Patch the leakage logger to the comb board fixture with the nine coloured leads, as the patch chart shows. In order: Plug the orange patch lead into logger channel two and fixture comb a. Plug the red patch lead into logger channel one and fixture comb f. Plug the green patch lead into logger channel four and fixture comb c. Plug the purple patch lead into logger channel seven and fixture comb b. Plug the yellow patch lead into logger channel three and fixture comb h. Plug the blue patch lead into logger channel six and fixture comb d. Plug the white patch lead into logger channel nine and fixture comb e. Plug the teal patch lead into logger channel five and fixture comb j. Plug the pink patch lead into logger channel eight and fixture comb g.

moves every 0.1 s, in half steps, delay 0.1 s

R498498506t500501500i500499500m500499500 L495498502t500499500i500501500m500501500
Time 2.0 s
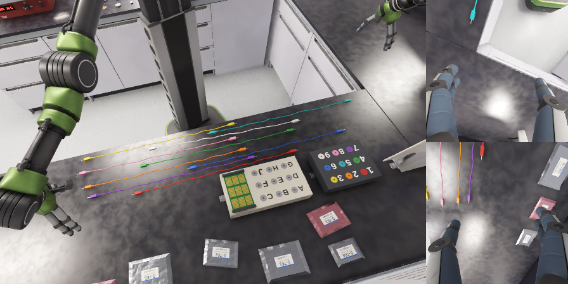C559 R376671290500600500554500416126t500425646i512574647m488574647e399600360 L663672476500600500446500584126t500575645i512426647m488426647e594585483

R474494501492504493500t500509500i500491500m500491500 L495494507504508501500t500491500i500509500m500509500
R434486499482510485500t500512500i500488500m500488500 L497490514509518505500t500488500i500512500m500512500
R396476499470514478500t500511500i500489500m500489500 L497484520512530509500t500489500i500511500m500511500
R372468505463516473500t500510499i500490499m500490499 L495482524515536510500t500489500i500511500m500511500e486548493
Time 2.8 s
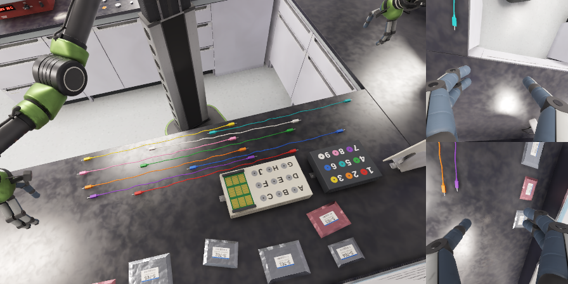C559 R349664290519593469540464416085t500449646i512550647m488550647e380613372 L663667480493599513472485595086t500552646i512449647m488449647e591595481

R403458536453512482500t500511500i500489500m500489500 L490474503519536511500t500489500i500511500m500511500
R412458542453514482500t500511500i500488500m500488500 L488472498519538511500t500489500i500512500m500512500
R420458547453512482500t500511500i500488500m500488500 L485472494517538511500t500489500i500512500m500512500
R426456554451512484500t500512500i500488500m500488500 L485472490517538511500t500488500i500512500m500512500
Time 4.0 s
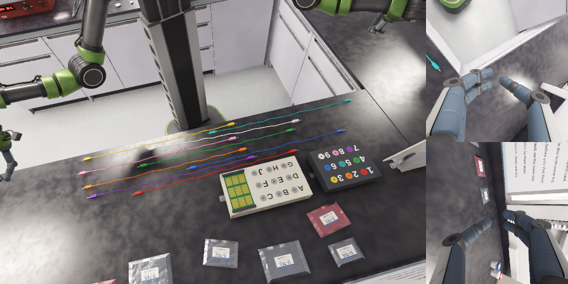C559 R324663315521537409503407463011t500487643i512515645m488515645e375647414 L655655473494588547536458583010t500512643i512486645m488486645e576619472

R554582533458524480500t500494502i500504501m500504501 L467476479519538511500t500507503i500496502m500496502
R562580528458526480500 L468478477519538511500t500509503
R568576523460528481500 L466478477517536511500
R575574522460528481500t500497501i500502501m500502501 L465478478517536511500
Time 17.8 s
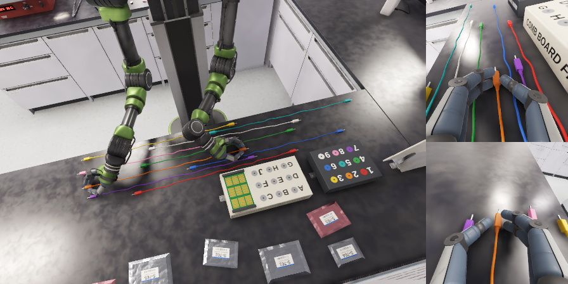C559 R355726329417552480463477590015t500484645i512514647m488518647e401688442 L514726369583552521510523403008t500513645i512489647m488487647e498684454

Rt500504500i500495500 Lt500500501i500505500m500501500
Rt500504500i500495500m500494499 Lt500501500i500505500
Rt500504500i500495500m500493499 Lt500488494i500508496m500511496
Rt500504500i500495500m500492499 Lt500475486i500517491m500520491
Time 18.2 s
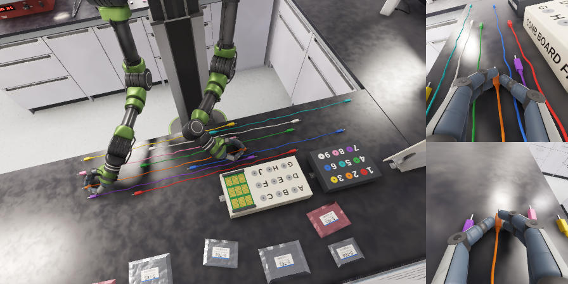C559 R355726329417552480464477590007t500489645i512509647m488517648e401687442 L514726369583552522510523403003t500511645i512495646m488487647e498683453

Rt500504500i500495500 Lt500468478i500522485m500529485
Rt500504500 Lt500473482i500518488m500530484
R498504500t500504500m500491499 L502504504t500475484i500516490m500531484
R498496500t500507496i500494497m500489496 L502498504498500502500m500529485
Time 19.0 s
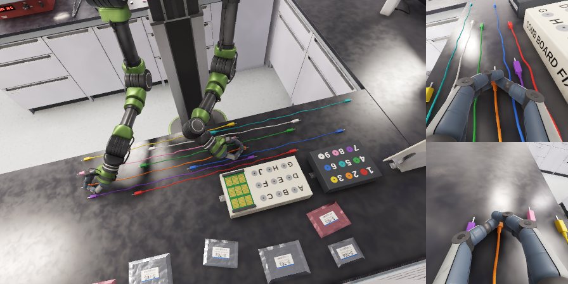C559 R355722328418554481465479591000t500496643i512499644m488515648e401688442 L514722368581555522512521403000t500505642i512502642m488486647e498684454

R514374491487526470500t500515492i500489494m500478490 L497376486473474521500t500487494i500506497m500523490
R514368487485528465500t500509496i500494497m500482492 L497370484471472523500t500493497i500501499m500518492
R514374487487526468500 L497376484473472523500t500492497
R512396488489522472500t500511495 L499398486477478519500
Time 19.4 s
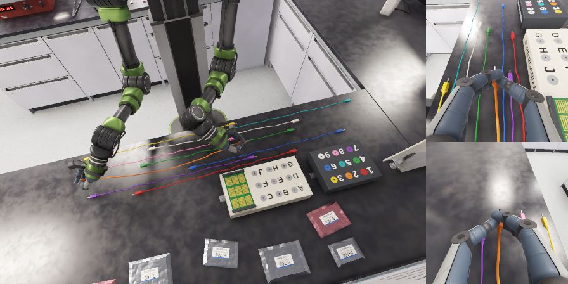C559 R357703326426566487475491596000t500495643i512499644m488515648e400687435 L513703366571567523523509403000t500507643i512501643m488487647e498683450

R510424494491518480500 L498426490484484513500
R506456498 L500458496492490508500
L500478500
L502492502
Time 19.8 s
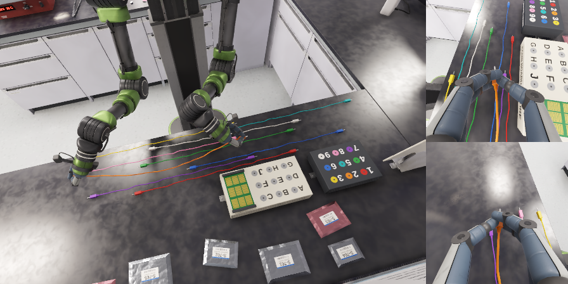C559 R358692325433574491483498599000t500495644i512499644m488515647e399685427 L513692364563574523532503405000t500507643i512500643m488487647e497680445

hold
hold
hold
B500505500
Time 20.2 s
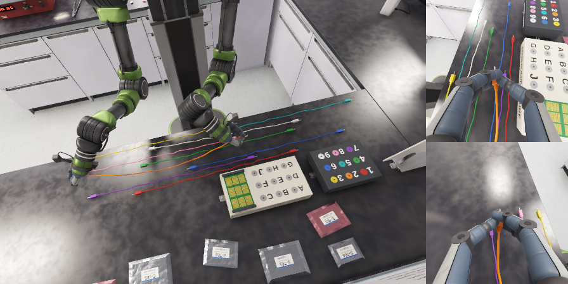C559 R358691325433574491484498599000t500495644i512499644m488515647e399684427 L513691364563574524532503405000t500507643i512500643m488487647e497680444

B501516500
B502530500
B503543500
R512492504 B504554500
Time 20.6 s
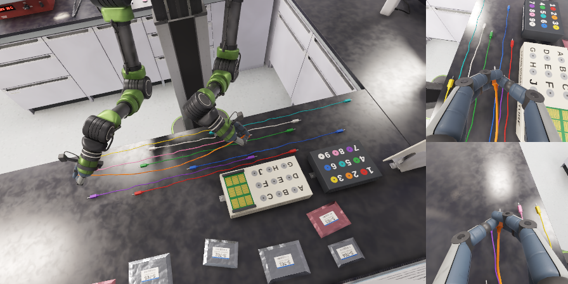C559 R365692326434574491484498599000t500495644i512499644m488515647e405684428 L519691365563574524532503405000t500507643i512500643m488487647e502680445

B504562500
B504565500
B504564500
B504559500
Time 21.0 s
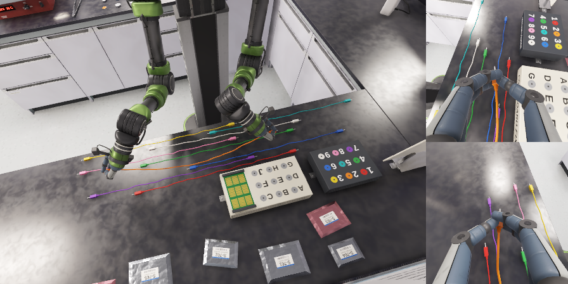C559 R392691331433574491484498599000t500495644i512499644m488515647e429684432 L546691370563574524532503405000t500507643i512500643m488487647e526680450

B504550500
B503539500
B502526500
Lt500492497m500519492 B500512500
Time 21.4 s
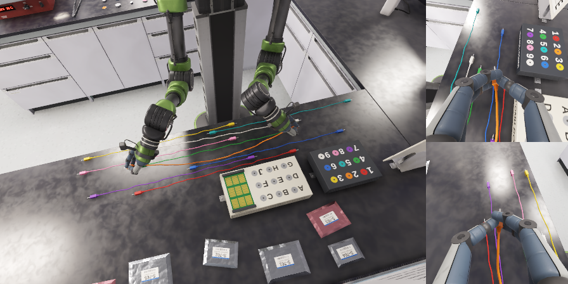C559 R413691335433573491484498599000t500495644i512499644m488515647e452684437 L567692374563574524532503405000t500507643i512500643m488487647e550680454

hold
R492502502
hold
hold
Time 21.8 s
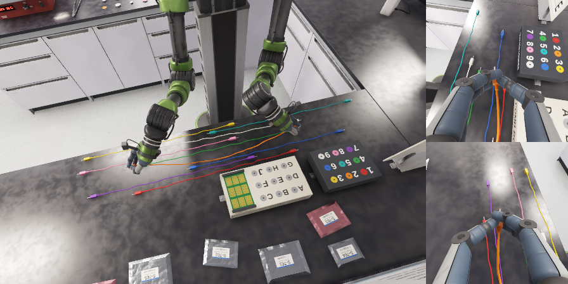C559 R411691335433574491484498599000t500495644i512499644m488515647e453684437 L566691374563574524532503405000t500508644i512500643m488488647e550680454

hold
hold
Rt500511495m500482492
hold
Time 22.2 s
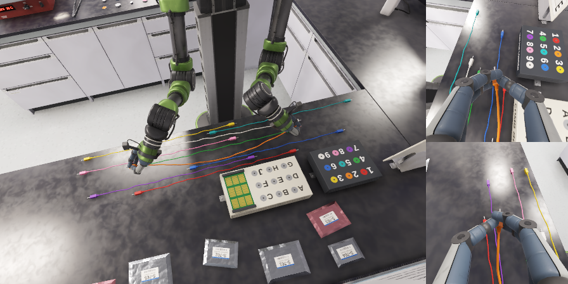C559 R413691335433574491484498599000t500495644i512499644m488515647e453684437 L567691374563574524532503405000t500508644i512500643m488488647e550680454

hold
hold
hold
hold
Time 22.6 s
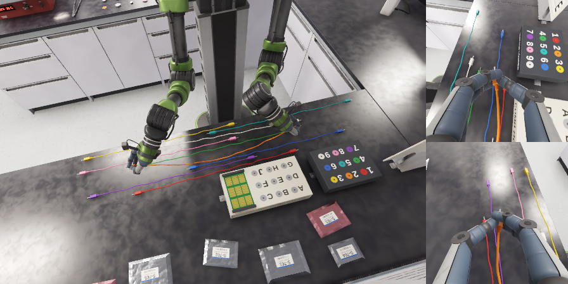C559 R412691335433574491484498599000t500495644i512499644m488515647e453684437 L566691374563574524532503405000t500508644i512500643m488488647e550680454

R516492503498502496500 L510494502496496504500
R534488503496506490500 L520488501492492506500
R566478504495512482500 L538478499484484511500
R596468505491518474500 L554470496477478517500
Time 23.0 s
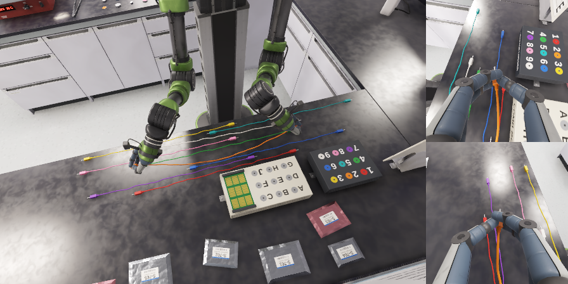C559 R416690335436577491486500599000t500495644i512499644m488515647e454684436 L568690374560576523535501406000t500508644i512500643m488488647e551680454

R620462506489524468500 L568464496471472523500
R632458507487526462500 L574460495469468525500
R636458507487528460500 L576460495467468525500
R636456507487528460500 L578458495467466525500
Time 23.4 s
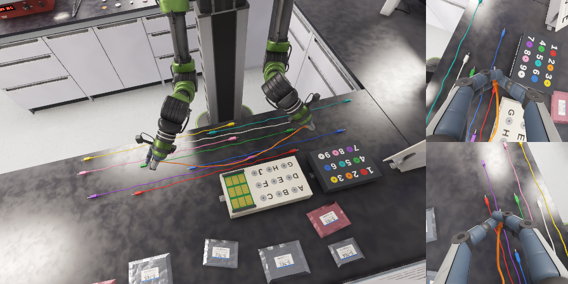C559 R433685336449586494498506600000t500495644i512499644m488515647e457683432 L578685373548586519549493413000t500508644i512500643m488488647e555680453

R636458507487528460500 L578458495467468525500m500519491
R636458507489528460500 L578458495467466525500
R636458507489526460500 L576458497467468523500
R636458509487526460500t500512494i500491495m500480491 L576458497467466523500
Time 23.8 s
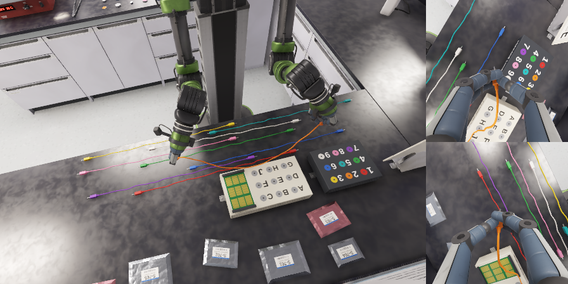C559 R458678337471595494518512598000t500495644i512499644m488515647e463680425 L591678371531595509567485427000t500508644i512500643m488488647e562679449

R636458509487526460500t500511495i500493496m500482492 L576458497467468525500
R636460509487528460500 L576460497467466525500
R636458509487528460500 L576460497467468525500
R636460509489528460500 L576460497467466525500
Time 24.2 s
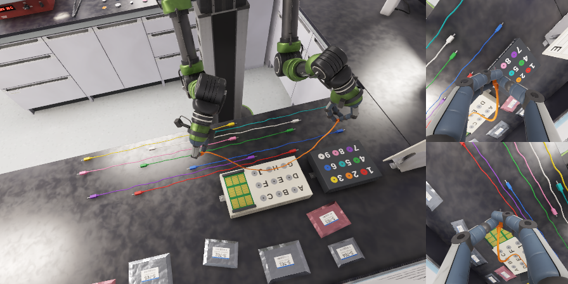C559 R478673338489599491533513594000t500495644i512499644m488515647e469677422 L602673370519598497580483442000t500508644i512500643m488488647e567677447

R636460509487526460500 L576458497467468525500
R636460509487526460500 L576458497467466525500
R634460509487526460500 L574460497467468525500
R634462507489526462500 L572462495469468525500
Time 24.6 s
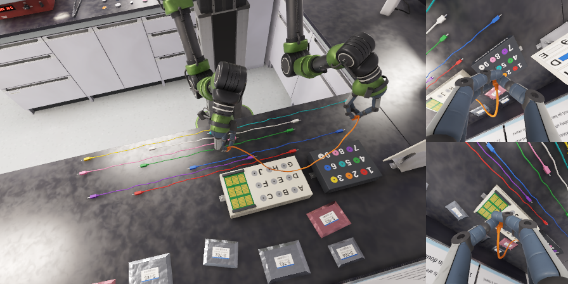C559 R503666340511598483551509586000t500495644i512499644m488515647e478674419 L615666369506598479592487463000t500508644i512500643m488488647e577675445

R632470495491524466500 L563470482473472521500
R629480481497520472500 L551480464481474519500
R624496454503514482500 L528496433494482514500
R618510432508508490500 L509510406504490510500
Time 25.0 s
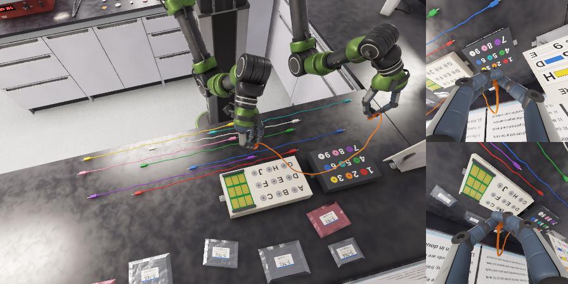C559 R522662338524595478561503579000t500495644i512499644m488515647e485671417 L624662365499595468597493477000t500508644i512500643m488488647e582673443

R615522416514504498500t500514494i500490495m500479490 L492522386512496506500
R613528408516500501500t500517491i500487493m500476488 L484528377514498504500t500490496i500504498m500521489
R611530404518500503500t500520489i500485492m500474487 L482528375516500503500t500487494i500507497m500523488
R609532406516500503500t500523486i500483490m500472485 L482530377516500503500t500483492i500509495m500525486
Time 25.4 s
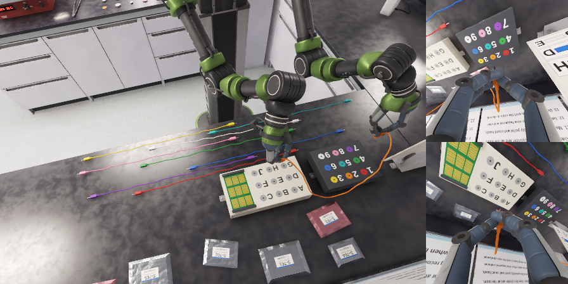C559 R542666325525596485563496578000t500495644i512498644m488515647e495659408 L624666347496596474598499480000t500508644i512501643m488488646e584664432

R603536414512500502500t500526484i500482488m500469483 L482534385514500502500t500480490i500511494m500527485
R593544429t500526483i500481487m500468482 L481542401508500500500t500477487i500512492m500530483
R565560460494498498500 L480560439494500498500t500475485i500514491m500532481
R536578495480498493500i500482488 L481578479478500493500
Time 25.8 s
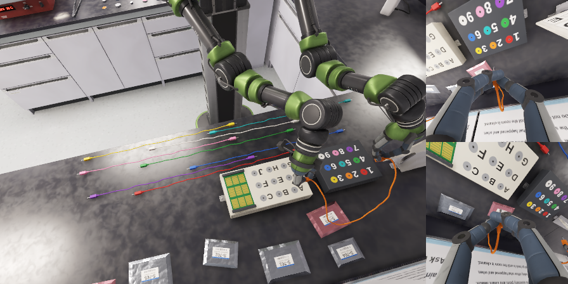C559 R560673311523597492563492577000t500496643i512497643m488515647e507636397 L621673327494598481598502480000t500507644i512503641m488488646e584651419

R511592526466500491500 L481594519466500491500t500475485
R494598544456500488500t500523486i500484490m500469483 L483596541456500488500t500477487i500511493m500531482
R486592550454500488500t500518490i500488492m500473486 L484592551454500488500t500483492i500507496m500527485
R484584549456500490500t500512494i500492495m500478489 L486584550456500490500t500488495i500503498m500523488
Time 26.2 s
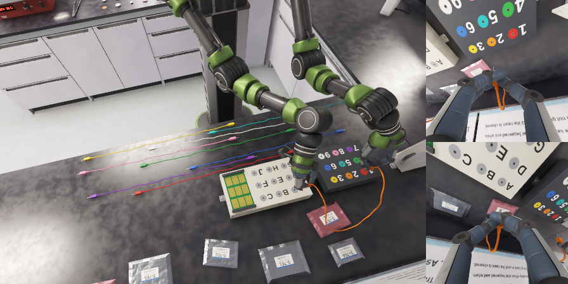C559 R562688315528592472563504578000t500496643i512497643m488515647e502655409 L619689331500592462598492481000t500507644i512504641m488488646e579667434

R487572538464500491500t500508497i500495497m500481491 L489572540464500493500t500492497i500499500m500520490
R491562528474500493500 L491560526474500495500i500501500
R494544514t500510496m500482492 L495544516i500501499
R498530508t500511495 L498528508
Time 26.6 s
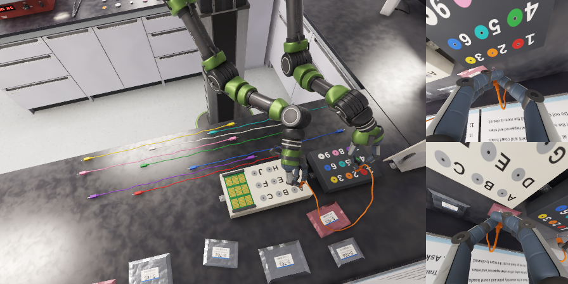C559 R560699320532585458563514576000t500494645i512498644m488514647e495667420 L618699336503585447597486483000t500509645i512502643m488488646e575677448

L498514504
R498506502 L498506502
hold
hold
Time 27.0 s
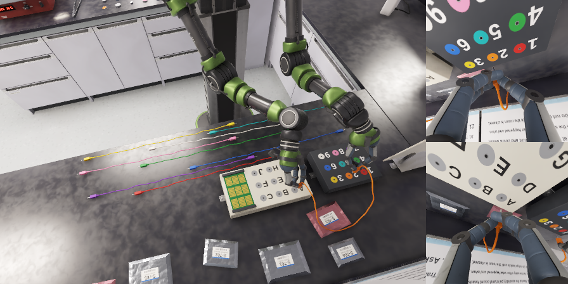C559 R560701320532584457563514576000t500494645i512498644m488514647e495668420 L618701336503584446597485483000t500509645i512502642m488488646e575678449

hold
hold
hold
L496498502
R496498502 L494498502
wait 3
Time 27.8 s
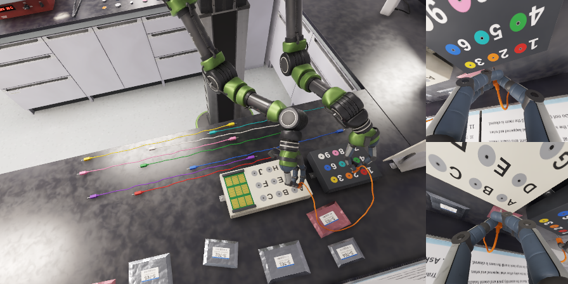C559 R560701320532584457563514576000t500494645i512498644m488514647e495668420 L617701336503584446597485483000t500509645i512502642m488488646e574678449

hold
R498502502498500502500 L498500500500500498500
R498504504498500506500 L496502500502502494500
R498510506498500510500 L496508498504502490500
R498514506500500512500 L494510498506500486500
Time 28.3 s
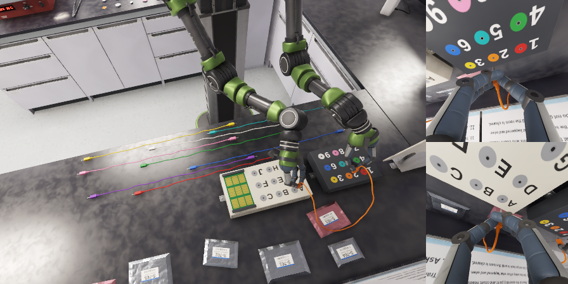C559 R560702320531585457563516576000t500494645i512498644m488514647e495668421 L617702335504585447597484482000t500509645i512502642m488488646e574678449

R498514506500500510500 L496510500506500488500
R498510504500500508500 L496508500506500490500
R498506504
L496502502502500496500
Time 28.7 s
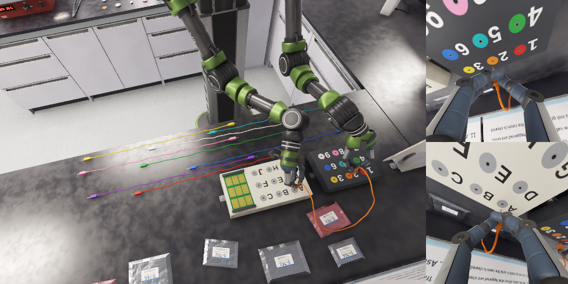C559 R560704320526586456562520576000t500494645i512498644m488514647e496667421 L617704335510586450596479481000t500509645i512502642m488488646e573677448

R496500502500500502500
hold
L498498502
R498498502
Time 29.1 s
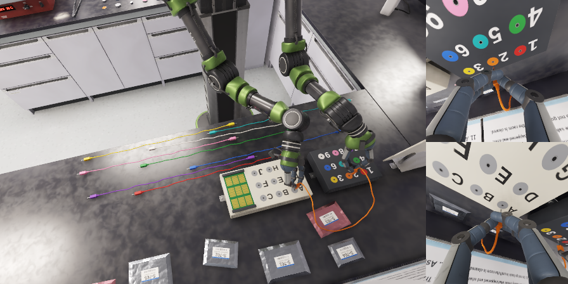C559 R560704320525587456562520576000t500494645i512498644m488514647e497667421 L617704335510586451596478481000t500509645i512502642m488488646e573677448

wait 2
R498500502 L500500502
R500504502 L500504502
R500508502498500500500 L500508502
R500510504 L500512502
R500512504 L500514502
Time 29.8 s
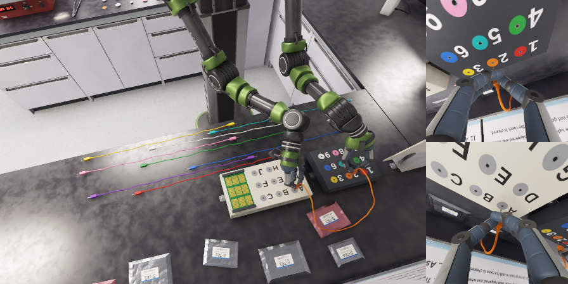C559 R560705320525586456562521576000t500494645i512498644m488514647e497667421 L617705335510586451596478481000t500509645i512502642m488488646e573677448

R498514502 L500514500
R498514502 L498514500
R498514502 L498514500
R498512502 L498512502
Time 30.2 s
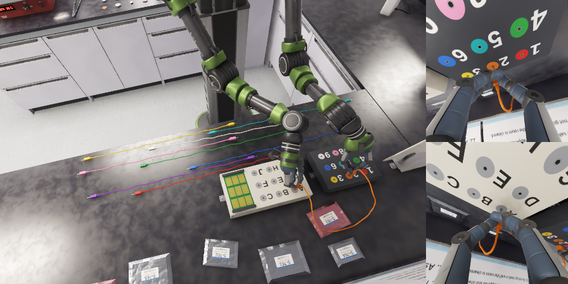C559 R560708321525586456562521576000t500494645i512498644m488514647e497667421 L617708335510586450596478481000t500509645i512502642m488488646e573678449

R498510502 L498512502t500488495i500503499
Lt500484493i500506497m500522489
Rt500514493i500493496m500482492 L498510502500500500500t500481491i500508496m500524488
Rt500517491i500490494m500479490 L498510500t500478488i500510494m500526486
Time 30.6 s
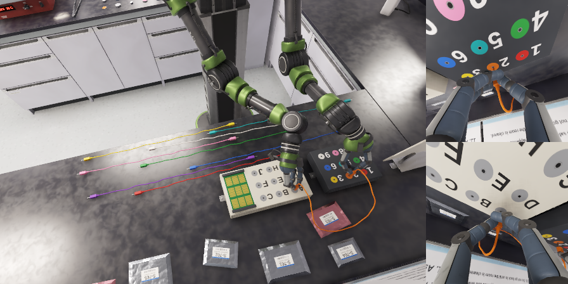C559 R560709321525586456562521576000t500494644i512498644m488514647e497667421 L617708335510586450596478481000t500509645i512503642m488489646e573678449

Rt500520489i500488493m500477489 Lt500475486i500512493m500529484
Rt500523487i500485491m500474487 Lt500473483i500513491m500531482
Rt500525484i500483489m500472485 Lt500474484
Rt500527482i500482488m500469483 L498506502i500512492
